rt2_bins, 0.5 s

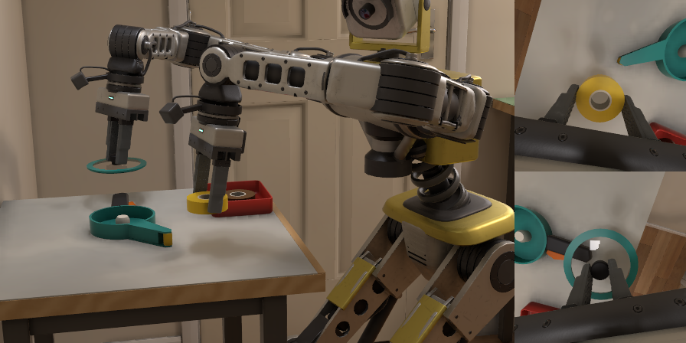R 527 -160 90, 17 4 -98, 23 -97 0, 24. L 476 149 79, 16 -1 -99, -6 -100 0, 63. Base. Camera 955 1322 445, -42 -87 -25, -90 44 -2

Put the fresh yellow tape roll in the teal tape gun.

0 128 128 128 128 128 128 254 178 47 127 128 128 128 120 128 128 128
